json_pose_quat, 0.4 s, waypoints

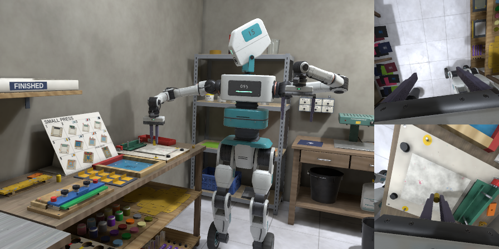R 343 -515 858, -14 -4 -99, 24 -97 0, 19. L 380 331 1079, 0 0 -100, 0 -100 0, 128. Base. Camera 2050 412 1275, -91 -38 -15, -39 92 3
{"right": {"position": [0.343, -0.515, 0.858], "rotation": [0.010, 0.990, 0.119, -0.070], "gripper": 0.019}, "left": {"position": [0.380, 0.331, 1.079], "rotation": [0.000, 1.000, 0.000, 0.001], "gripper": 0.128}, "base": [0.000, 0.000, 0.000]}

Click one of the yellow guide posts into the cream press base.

{"right": {"gripper": 0.000}, "left": {"position": [0.380, 0.330, 1.079]}, "base": [-0.074, -0.001, 0.005]}
